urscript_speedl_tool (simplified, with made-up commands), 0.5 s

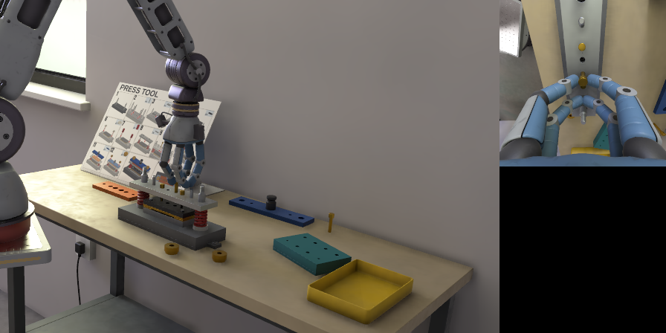R -125 379 1307, 0 100 0, 62 0 78, 10, tips 19 -12 147, 18 14 147, -18 6 146, -18 -6 146. Camera 1308, 2 25 97, 100 -8 0

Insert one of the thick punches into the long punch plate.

speedl(in_tool([0.001, 0.001, 0.034, 0.00, 0.00, 0.00]), a=5)
rq_move(255)
set_thumb([0.000, -0.003, 0.002])
set_index([0.000, 0.003, 0.003])
set_middle([0.000, 0.002, 0.002])
set_ring([0.000, -0.002, 0.002])
